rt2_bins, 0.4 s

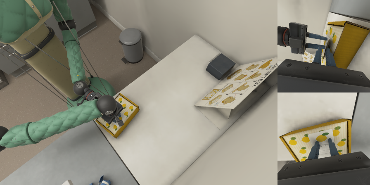R 635 -87 83, 0 0 -100, -5 -100 0, 30. L 564 -82 93, 98 -5 -18, -18 1 -98, 14. Base. Camera 961 -180 967, -32 30 -90, 81 58 -10

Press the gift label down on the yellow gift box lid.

0 128 128 128 128 128 128 186 103 136 133 128 128 128 223 128 128 128
